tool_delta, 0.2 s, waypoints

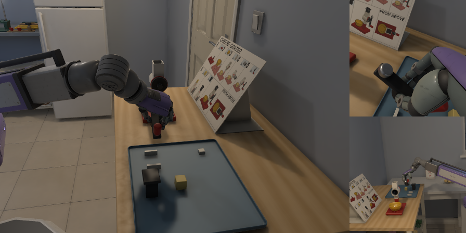R -42 377 712, -7 91 40, 98 -2 21, 19, tips 15 28 122, 21 62 123, 4 62 123, -13 61 120, -28 58 108. Base. Camera 509, 1 46 89, 100 -3 0

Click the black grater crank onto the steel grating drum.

R520507492500519499485t501518494i500490498m500496498r500497499l500500500 B500500500
